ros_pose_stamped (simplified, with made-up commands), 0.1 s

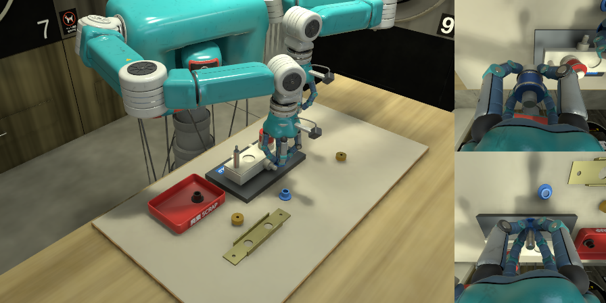R 477 -6 871, 1 1 -100, -50 -87 -1, 13, tips 0 -13 123, 14 0 123, 0 13 124, -13 0 124. L 376 111 927, 0 0 -100, 87 -49 0, 35, tips 0 24 123, 25 0 122, 0 -25 124, -24 0 123. Base. Camera 1110 -539 1477, -69 42 -58, 52 85 -1
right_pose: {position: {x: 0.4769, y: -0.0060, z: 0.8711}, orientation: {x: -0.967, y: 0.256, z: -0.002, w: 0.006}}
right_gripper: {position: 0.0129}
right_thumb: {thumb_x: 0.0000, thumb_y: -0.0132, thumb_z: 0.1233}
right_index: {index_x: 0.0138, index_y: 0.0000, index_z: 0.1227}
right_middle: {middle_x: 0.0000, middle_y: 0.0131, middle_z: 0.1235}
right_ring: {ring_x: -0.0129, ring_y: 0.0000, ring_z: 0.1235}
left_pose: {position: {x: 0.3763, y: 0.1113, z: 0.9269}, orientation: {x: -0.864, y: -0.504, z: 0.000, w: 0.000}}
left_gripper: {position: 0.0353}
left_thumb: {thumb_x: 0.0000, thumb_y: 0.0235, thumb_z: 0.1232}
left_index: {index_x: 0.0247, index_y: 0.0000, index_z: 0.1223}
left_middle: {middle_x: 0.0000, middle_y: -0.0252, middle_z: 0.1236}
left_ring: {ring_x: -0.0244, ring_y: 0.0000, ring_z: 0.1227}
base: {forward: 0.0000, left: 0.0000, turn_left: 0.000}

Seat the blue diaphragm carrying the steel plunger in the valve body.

right_pose: {position: {x: 0.4289, y: -0.0391, z: 0.8734}, orientation: {x: -0.966, y: 0.260, z: 0.001, w: 0.000}}
right_gripper: {position: 0.0000}
right_thumb: {thumb_x: 0.0000, thumb_y: -0.0057, thumb_z: 0.1198}
right_index: {index_x: 0.0044, index_y: 0.0000, index_z: 0.1183}
right_middle: {middle_x: 0.0000, middle_y: 0.0017, middle_z: 0.1181}
right_ring: {ring_x: -0.0013, ring_y: 0.0000, ring_z: 0.1176}
left_pose: {position: {x: 0.3761, y: 0.1113, z: 0.9273}, orientation: {x: -0.864, y: -0.504, z: -0.001, w: 0.001}}
left_gripper: {position: 0.0208}
left_thumb: {thumb_x: 0.0000, thumb_y: 0.0126, thumb_z: 0.1185}
left_index: {index_x: 0.0127, index_y: -0.0010, index_z: 0.1176}
left_middle: {middle_x: -0.0020, middle_y: -0.0102, middle_z: 0.1176}
left_ring: {ring_x: -0.0114, ring_y: -0.0010, ring_z: 0.1177}
base: {forward: -0.0002, left: 0.0000, turn_left: 0.000}
